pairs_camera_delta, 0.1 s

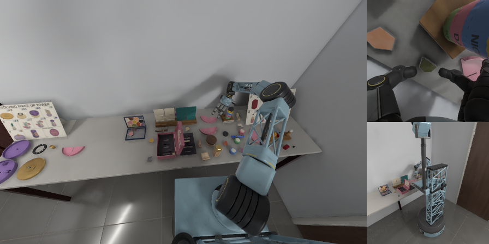R 379 -115 1225, -15 65 74, -65 50 -57, 48, tips 0 -37 158, 30 125 157, 0 35 160, -30 125 157. Base. Camera 1704, 0 -63 -78

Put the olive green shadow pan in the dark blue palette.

position x=+1 y=+5 z=+4 rotation rx=+0.0 ry=+0.3 rz=+0.4 grip=+1 thumb thumb_x=+0 thumb_y=+0 thumb_z=+0 index index_x=+0 index_y=-1 index_z=+1 middle middle_x=+0 middle_y=+0 middle_z=+0 ring ring_x=+0 ring_y=+0 ring_z=+0 | base forward=+0 left=+0 turn_left=+0.0
